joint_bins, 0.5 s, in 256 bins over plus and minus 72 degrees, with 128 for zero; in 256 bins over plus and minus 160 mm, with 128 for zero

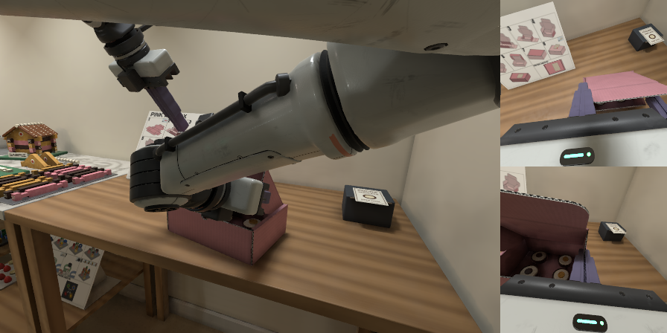R joints 96 43 -122 127 5 -78 112, 568 -173 126, 93 -1 -37, -1 -100 0, 2. L joints 124 20 -108 102 79 -71 85, 565 47 253, 65 -1 -76, 0 -100 0, 0. Torso joints 372. Base. Camera 158 -382 301, 84 49 -24, 52 -86 4

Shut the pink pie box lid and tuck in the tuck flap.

128 128 128 128 128 128 128 0 122 114 134 109 151 120 116 0 128 128 128 128
